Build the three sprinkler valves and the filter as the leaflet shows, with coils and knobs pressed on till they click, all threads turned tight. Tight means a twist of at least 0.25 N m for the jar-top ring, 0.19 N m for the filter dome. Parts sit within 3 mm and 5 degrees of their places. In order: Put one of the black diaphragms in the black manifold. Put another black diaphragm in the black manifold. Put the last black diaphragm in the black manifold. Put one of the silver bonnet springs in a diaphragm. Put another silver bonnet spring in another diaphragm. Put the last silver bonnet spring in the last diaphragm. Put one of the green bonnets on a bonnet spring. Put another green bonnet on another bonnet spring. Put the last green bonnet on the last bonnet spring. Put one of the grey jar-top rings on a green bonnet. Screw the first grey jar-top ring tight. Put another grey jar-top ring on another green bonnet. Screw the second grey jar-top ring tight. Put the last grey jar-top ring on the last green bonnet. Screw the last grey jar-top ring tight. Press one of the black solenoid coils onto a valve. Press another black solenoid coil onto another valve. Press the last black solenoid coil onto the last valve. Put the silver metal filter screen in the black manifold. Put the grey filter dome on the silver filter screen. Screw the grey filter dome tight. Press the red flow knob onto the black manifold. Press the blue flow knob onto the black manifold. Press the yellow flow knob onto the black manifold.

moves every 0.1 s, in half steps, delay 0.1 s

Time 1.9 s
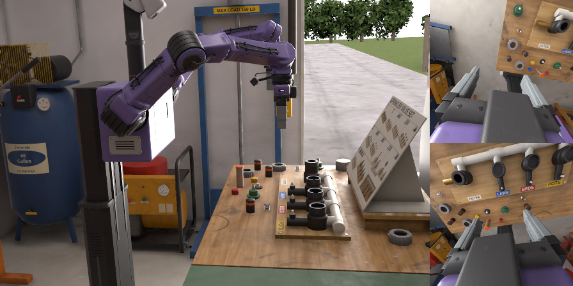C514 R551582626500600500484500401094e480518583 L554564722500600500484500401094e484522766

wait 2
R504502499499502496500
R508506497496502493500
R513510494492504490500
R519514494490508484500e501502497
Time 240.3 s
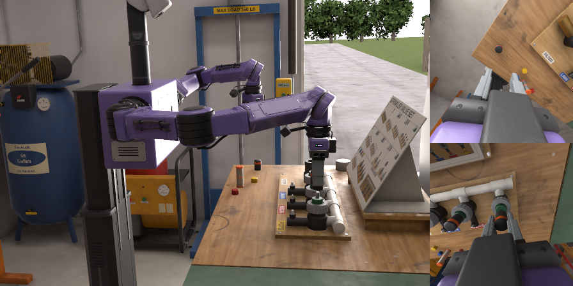C514 R566610557500600500484500401027e486561531 L534599705500600500536500407041e481555768

R498512501
R498514501
R500514500
R500512500
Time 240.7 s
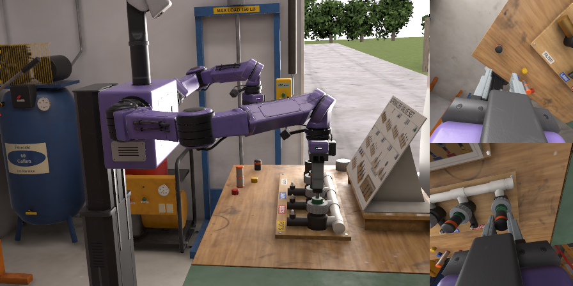C514 R565612558500600500484500401027e486562530 L534599705500600500536500407041e481555768

R500512500
R500512500
R500514500
R500514500
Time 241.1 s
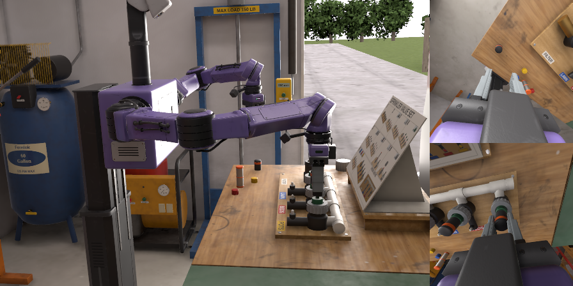C514 R565614558500600500484500401027e486563530 L534599705500600500536500407041e481555768

R500514500
R500514500
R500516500
R500520500
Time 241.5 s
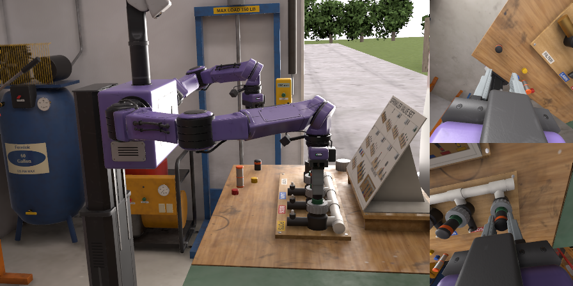C514 R565616558500600500484500401027e486564530 L534599705500600500536500407041e481555768

R500526500
R500530500
hold
R502502499
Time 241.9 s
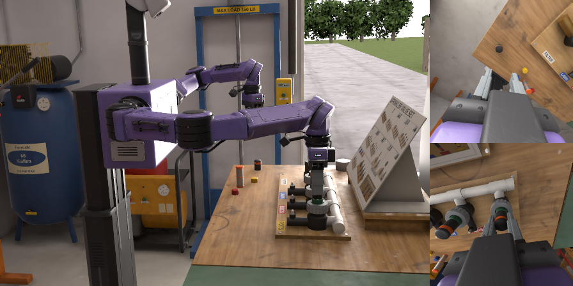C514 R565616558501600500484500401027e486564530 L534599705500600500536500407041e481555768

R502502499501500502500
hold
hold
hold
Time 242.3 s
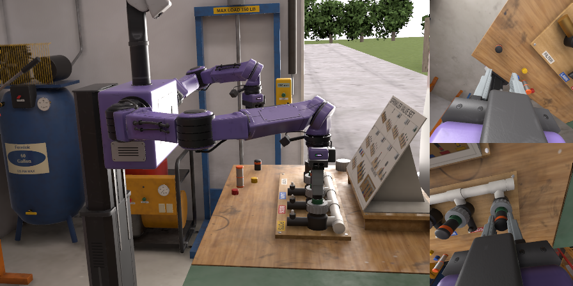C514 R565616558500600500484500401027e486563530 L534599705500600500536500407041e481555768

hold
R500498500
R500496500
hold
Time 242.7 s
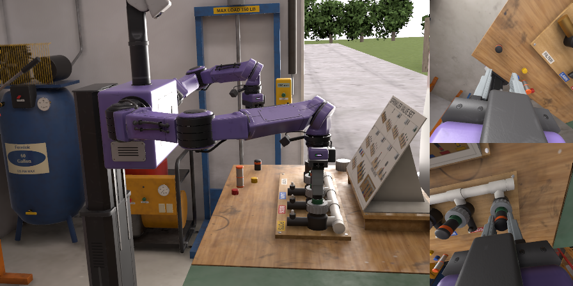C514 R565616558500600500484500401027e486563530 L534599705500600500536500407041e481555768

R500494500
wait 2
R500498500500500500512
R500500500 L501502502
R500488500 L503512508500504500500
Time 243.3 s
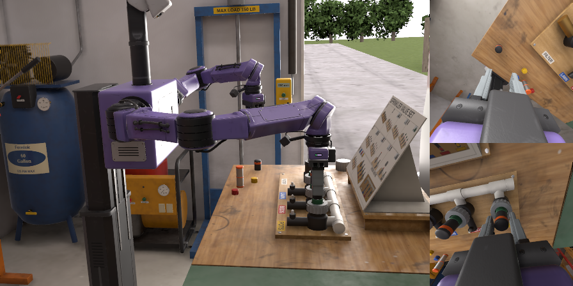C514 R565616558500600500484500401039e486563530 L534599705500600500536500407041e481555768

R500470500 L509526514500510500511
R500444500 L513552519500518500500
R496428499e499470503 L513576521500524500500
R478428499e489472491 L511596520499530498500
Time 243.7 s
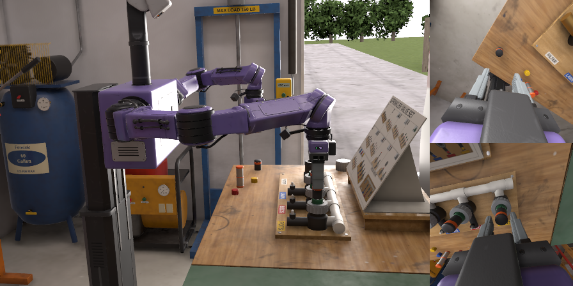C514 R565610557500600500484500401039e486560530 L536605707500600500529500404052e480557769

R456438496e470474474 L510606518499532498500
R429448491e449478456 L508600512499532498500
R406452486e431478446 L505588509500528500500
R390460483e419486441 L502566506499522498500
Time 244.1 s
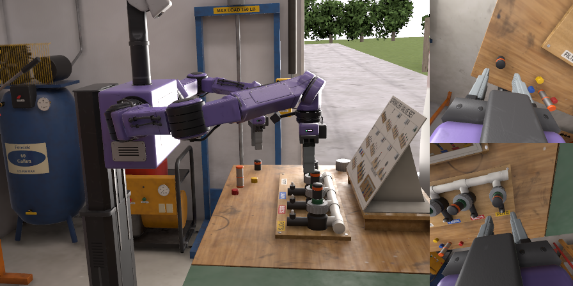C514 R557598557501600500484500401039e481556527 L538623710500600500510500401052e479561769

R383470481e411492444 L501548504499514498500
R380482484e406500448 L501526502499508498500
R378492485e403510453
R379506487 L500502500
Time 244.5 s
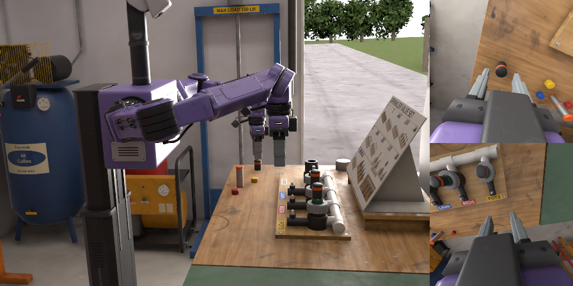C514 R537593554502600500484500401039e465554516 L538631711500600500501500400052e480563769

R384516487
R398526493
R415530498
R437530501
